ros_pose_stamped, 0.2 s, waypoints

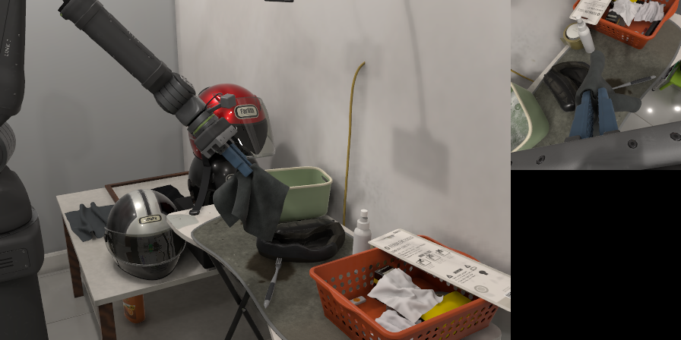R 528 -194 228, 53 -47 -70, -66 -75 1, 9. Camera 72 -1142 603, 42 84 -34, 89 -45 -1
pose: {position: {x: 0.5275, y: -0.1944, z: 0.2277}, orientation: {x: 0.864, y: -0.325, z: 0.359, w: 0.138}}
gripper: {position: 0.0094}

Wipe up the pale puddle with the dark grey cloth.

pose: {position: {x: 0.5205, y: -0.1406, z: 0.2258}, orientation: {x: 0.878, y: -0.289, z: 0.363, w: 0.117}}
gripper: {position: 0.0053}
